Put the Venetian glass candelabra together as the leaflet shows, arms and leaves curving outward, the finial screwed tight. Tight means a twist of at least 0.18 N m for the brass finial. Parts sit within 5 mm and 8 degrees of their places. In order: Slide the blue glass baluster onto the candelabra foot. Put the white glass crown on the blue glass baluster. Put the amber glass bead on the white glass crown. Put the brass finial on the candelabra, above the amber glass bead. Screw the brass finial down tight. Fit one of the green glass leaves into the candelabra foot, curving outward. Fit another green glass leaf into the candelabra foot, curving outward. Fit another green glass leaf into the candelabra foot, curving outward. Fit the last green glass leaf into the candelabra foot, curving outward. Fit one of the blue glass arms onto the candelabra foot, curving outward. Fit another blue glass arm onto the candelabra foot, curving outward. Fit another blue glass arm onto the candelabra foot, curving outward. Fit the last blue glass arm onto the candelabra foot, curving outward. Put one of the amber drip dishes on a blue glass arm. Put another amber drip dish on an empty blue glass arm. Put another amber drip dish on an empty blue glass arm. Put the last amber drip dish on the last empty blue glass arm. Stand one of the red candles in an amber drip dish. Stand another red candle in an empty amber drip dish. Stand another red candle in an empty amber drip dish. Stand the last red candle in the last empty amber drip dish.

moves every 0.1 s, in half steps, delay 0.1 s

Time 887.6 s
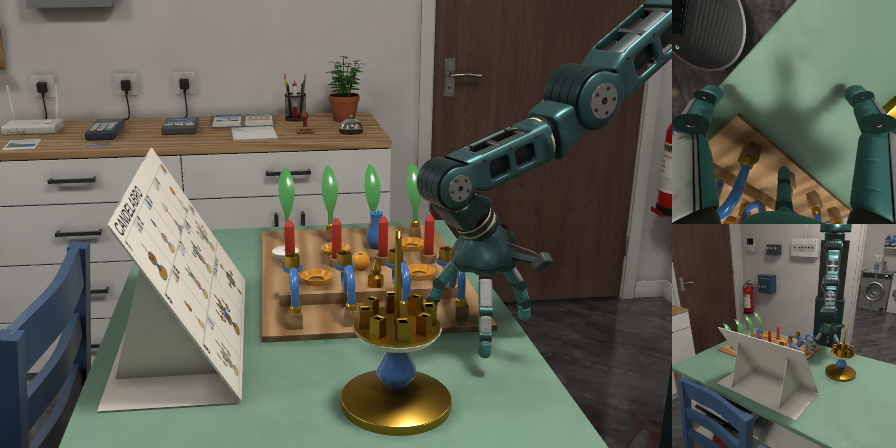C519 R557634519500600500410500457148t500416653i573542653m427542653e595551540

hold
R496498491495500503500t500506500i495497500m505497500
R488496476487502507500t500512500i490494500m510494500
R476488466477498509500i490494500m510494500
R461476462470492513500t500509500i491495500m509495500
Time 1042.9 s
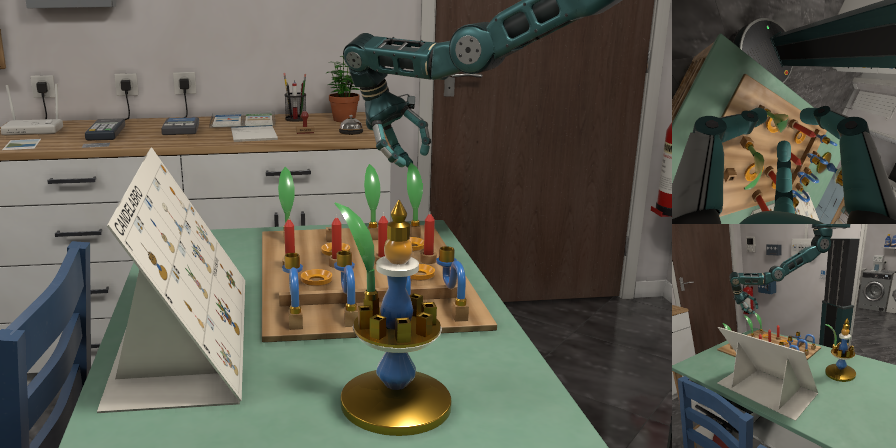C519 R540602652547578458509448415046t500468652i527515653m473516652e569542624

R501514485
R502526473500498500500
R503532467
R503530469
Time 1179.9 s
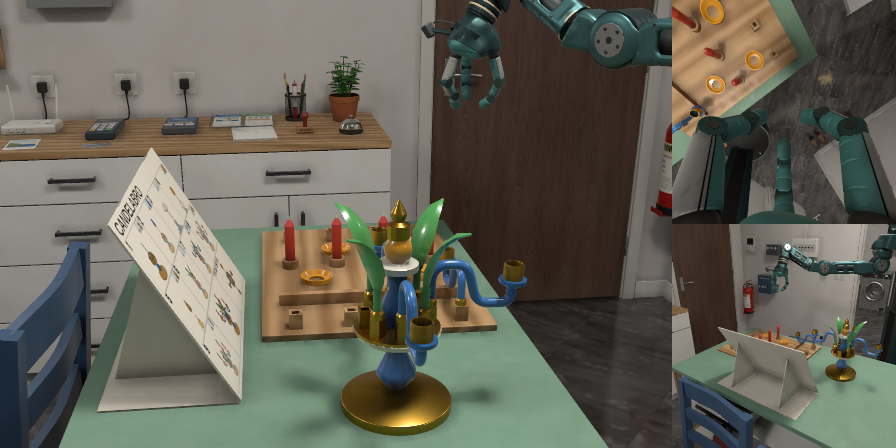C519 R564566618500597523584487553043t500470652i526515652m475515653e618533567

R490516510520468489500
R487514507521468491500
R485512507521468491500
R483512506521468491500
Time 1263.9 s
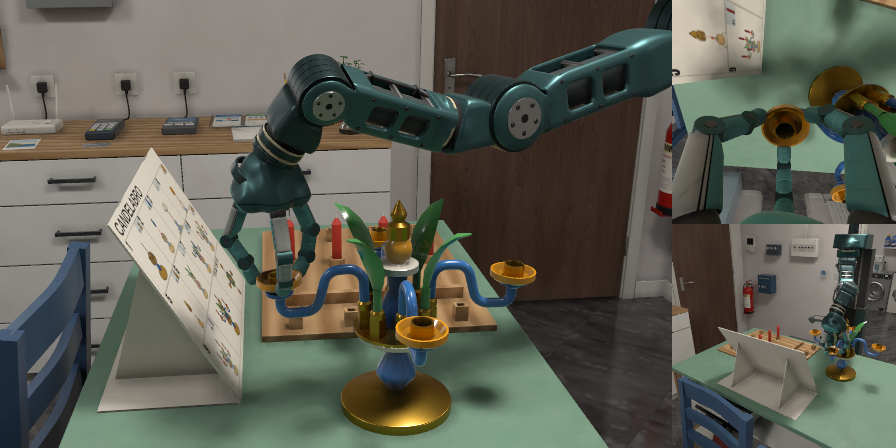C519 R484596474504600499597496475049t500469652i530517652m471517652e557549499

Ri472487488m528486487
R502502500i472487488m528486487
Ri472487488m528486487
Ri472487488m528486487
Rt500513496i481492494m519491493
Rt500503499i495498499m505498499
R500500500500498500500t500499500i501500500m499500500
Rt500499500i501501500m499501500
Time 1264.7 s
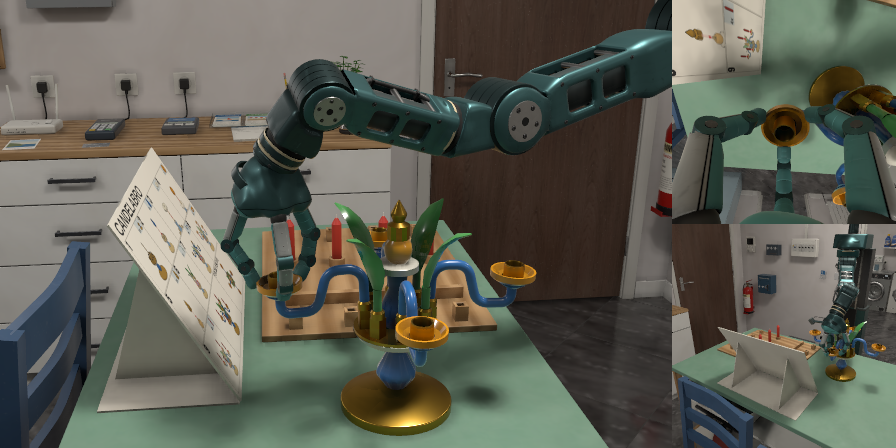C519 R484597474504600499597496475050t500468652i531518652m471517652e557550499

R500500500500500500500t500498500i501501500m499501500
Rt500498500i502501500m498501500
Rt500492500i506503500m494503500
Rt500491500i508504500m493504500
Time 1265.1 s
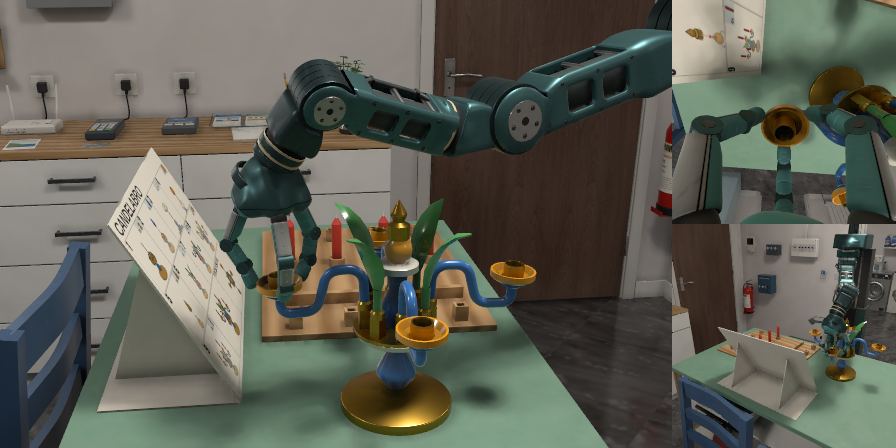C519 R484597474504600499597496476055t500466652i533519652m469518652e557550499

R500492502t500492500i505503500
R500472502i502501500
R499450506500502498500
R497438525501504496500
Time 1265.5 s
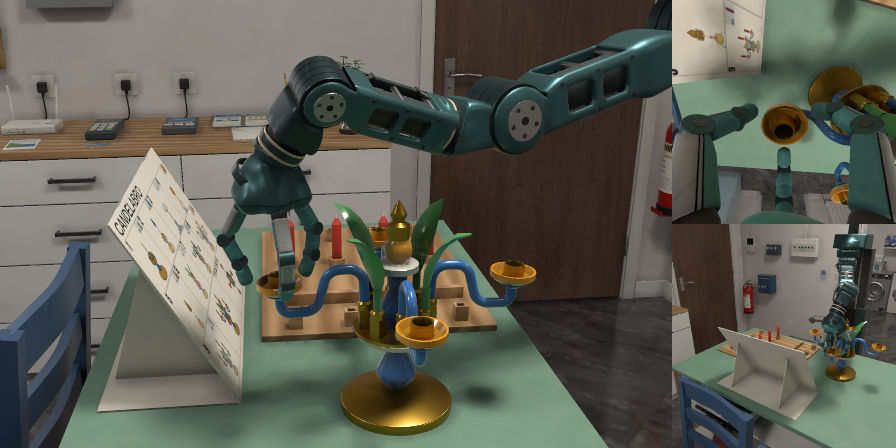C519 R484595474504600499597496476071t500457652i539522652m462522652e557550499

R495444552505508493500
R490462582505512495500
R486480603503514495500
R484494612501516496500
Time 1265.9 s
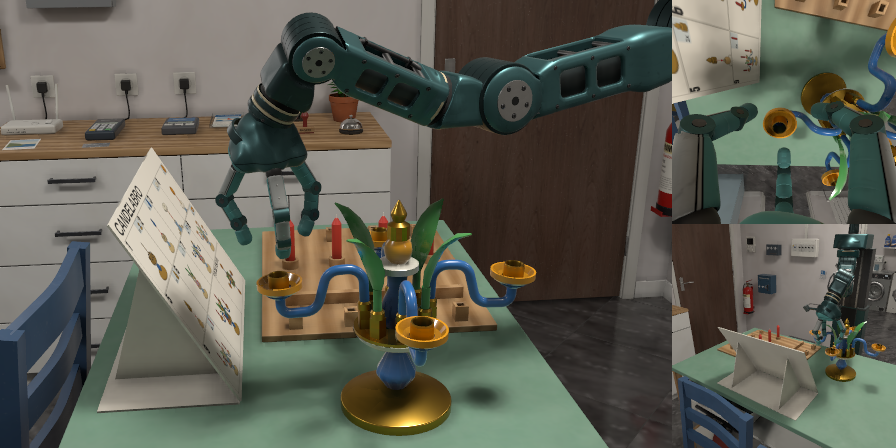C519 R483584483507600501595493471071t500456652i538522652m462522652e554545503

R486502612500518498500
R490508611500518498500
R492514610502518500500
R496516610502516500500
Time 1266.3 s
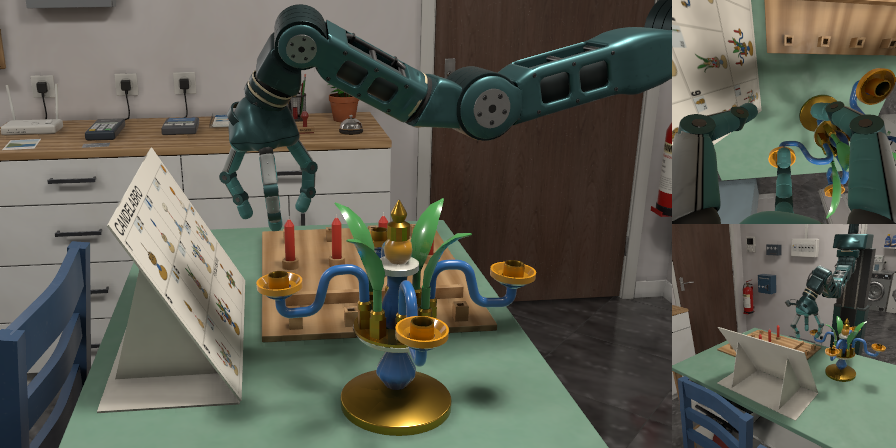C519 R481584506509600499591491459071t500456652i538522652m462522652e551549515

R500518609500516500500
R504520610500516500500
R508522609500518502500
R512524610500518502500
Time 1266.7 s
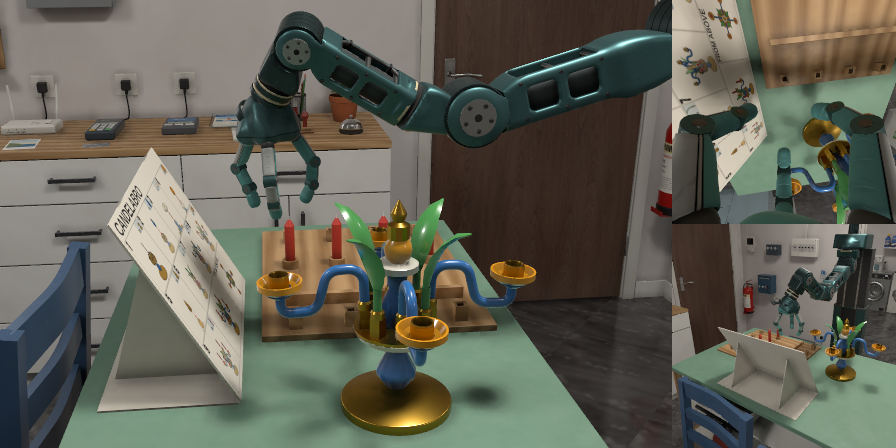C519 R480588529509600498585491449071t500456652i538522652m462522652e550555527

R518526607500518502500
R522528606500516502500
R524528605502516502500
R527528603502518502500
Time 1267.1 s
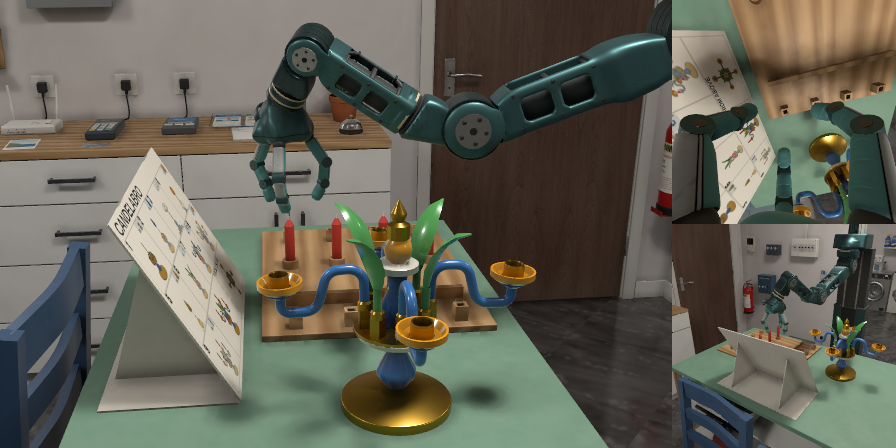C519 R484593551507600497578493438071t500456652i538522652m462522652e553563539

R533530601502518502500
R537534600501518504500
R538536598501518504500
R542538595503518503500
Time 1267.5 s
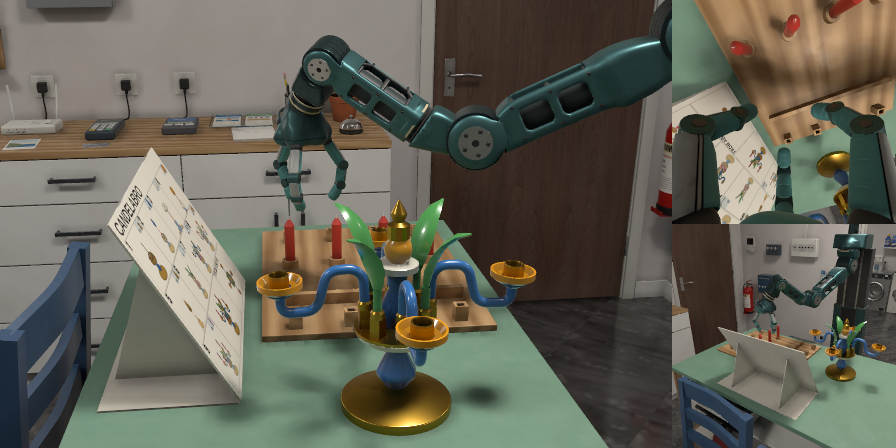C519 R490599572505600497570494429071t500456652i538522652m462522652e558570550

R543538591503516503500
R538540580505514505500
R530538563505512505500
R519532541503508503500
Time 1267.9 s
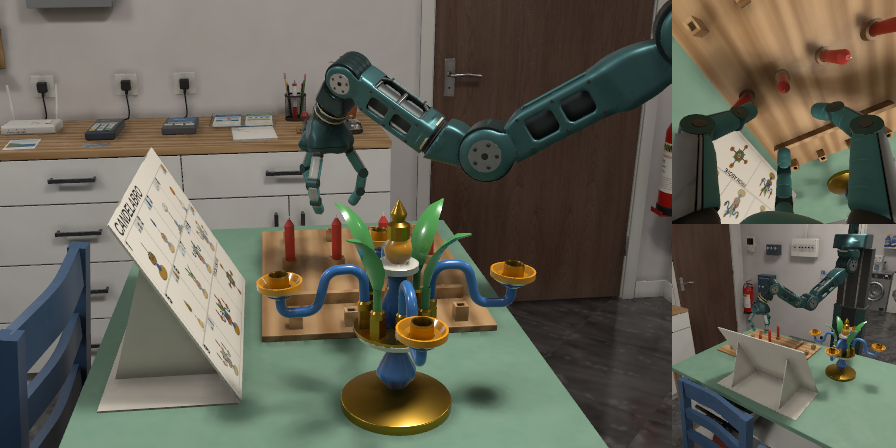C519 R499607591502600498562498421071t500456652i538522652m462522652e565577558

R510520524502506502500
R502510510
hold
hold
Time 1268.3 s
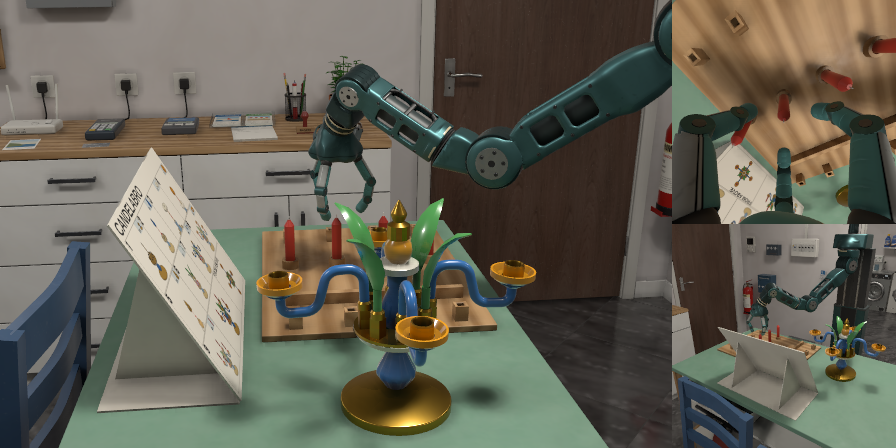C519 R501612597500600500558500418071t500456652i538522652m462522652e568580560

hold
hold
R500522500t500503500i497498500m503498500
R500542498500498500500t500509500i492495500m508495500
R500538498t500511500i490494500m510494500
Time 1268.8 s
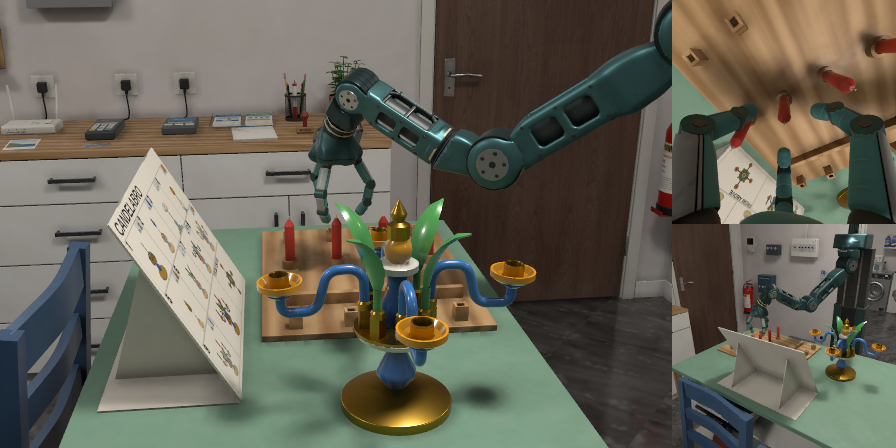C519 R501615597500600500558500418069t500457652i537522652m463521652e568580560

R500514500t500511500i490494500m510494500
Rt500501500i498499500m502499500
Rt500508498i489494497m511494497
Rt500503500i497498500m503498500
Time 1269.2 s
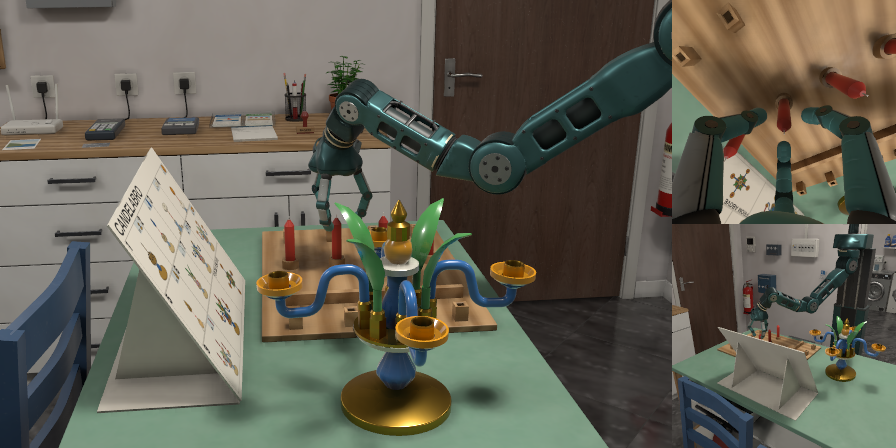C519 R501618597500600500559500419049t500467652i528516652m472516652e569582560

R500504500t500505499i494497498m506496498
R500520500t500511497i487492495m514492495
R500538500t500499501i500500501m500500501
R500540500t500505499i494496499m506496498
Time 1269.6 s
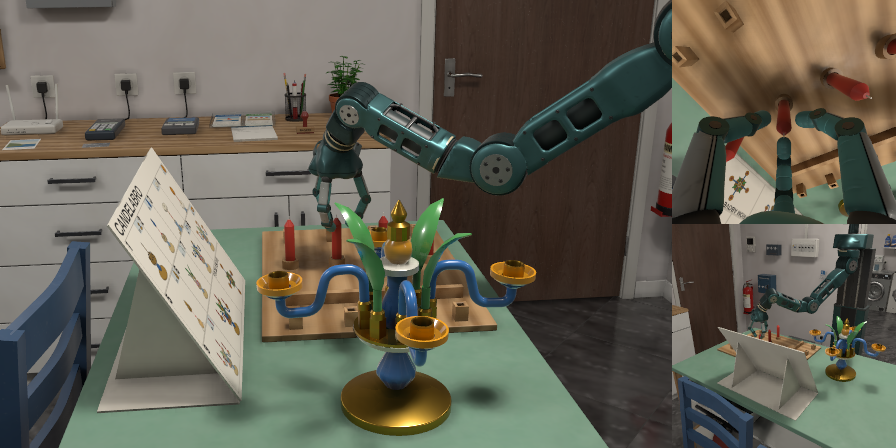C519 R501621597500600500559500419026t500477650i518510649m483510649e570582559

R500532500t500494503i508504504m491505504
R500518500
hold
hold
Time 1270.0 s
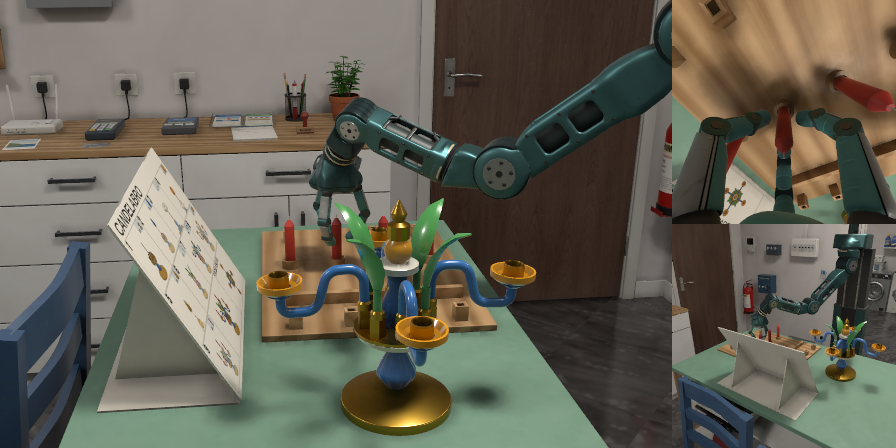C519 R501626597500600500559500419037t500472652i523513652m477513652e571584559

hold
Rt500506500i496497500m505497500
hold
Rt500506500
Rt500506500i495497500m505497500
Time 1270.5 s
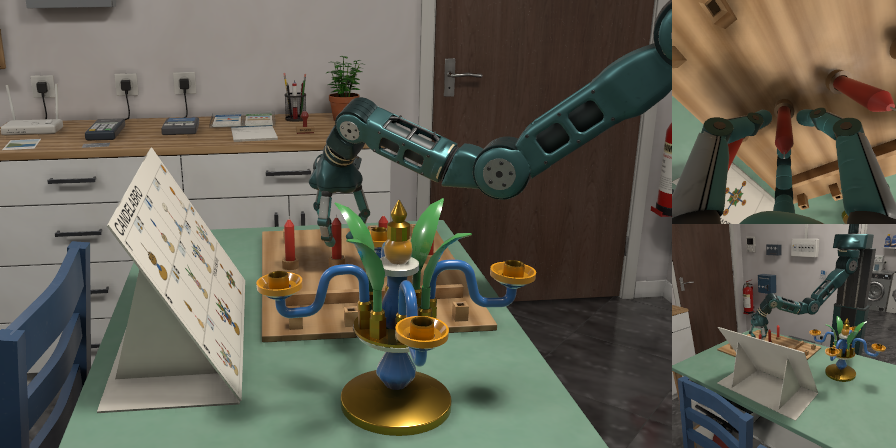C519 R501626597500600500559500419033t500476653i522512653m479512653e571584559

Rt500506500i496497500m505497500
Rt500506500i495497500m505497500
Rt500506500i495497500m505497500
Rt500506500i495497500m505497500
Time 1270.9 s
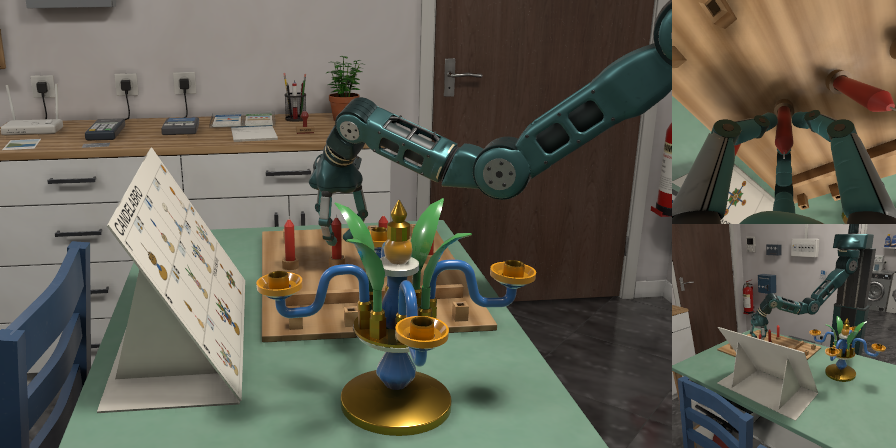C519 R501626597500600500559500419020t500483653i517510653m484509653e571584559

Rt500501500i495497500m501499500
Rt500509495i488493493m513493493
Rt500519489i477487484m524486483
Rt500523486i474485480m528484479
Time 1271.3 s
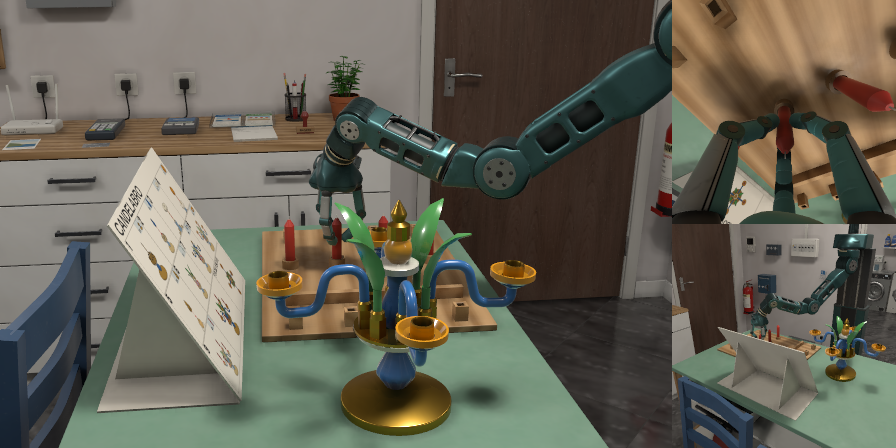C519 R501626597500600500559500419015t500485653i514508654m486508654e571584559

R500490498t500521487
R500474500
R500460498t500521487i474485481
R499456496m528484479
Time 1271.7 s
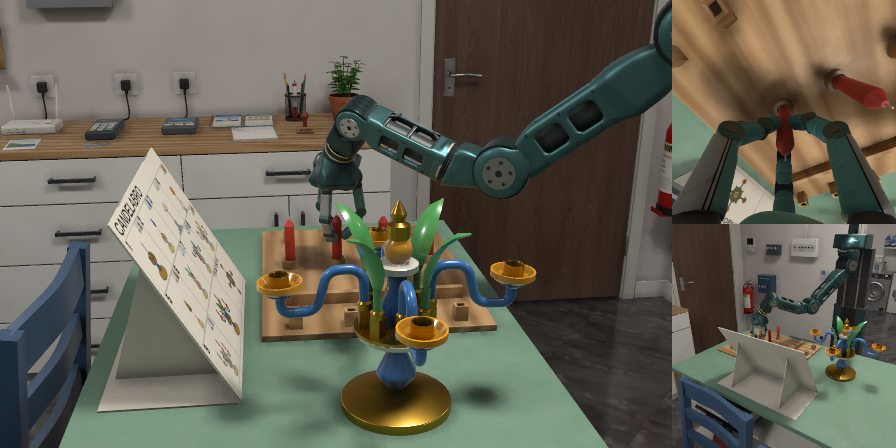C519 R501624597500600500559500419012t500487652i513507652m487508652e571583559

R492450483500498500500
R480440466500494500500t500522487i473485480m529483478
R471432445502490500500t500523486i472484479m530483477
R468430429502486498500i472484478
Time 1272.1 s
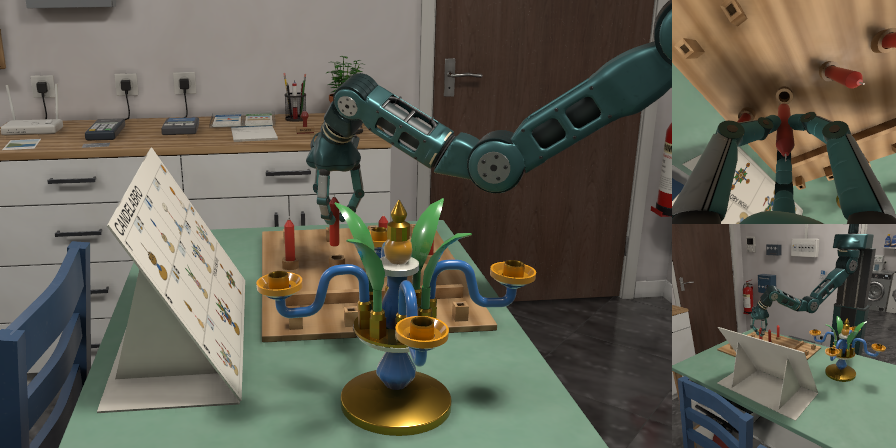C519 R499614594500600500560500420012t500487652i513507652m487508652e568580558

R467432417502486498500i471484478m531482476
R468434413502486498500
R472438410502484498500
R475442407500484498500
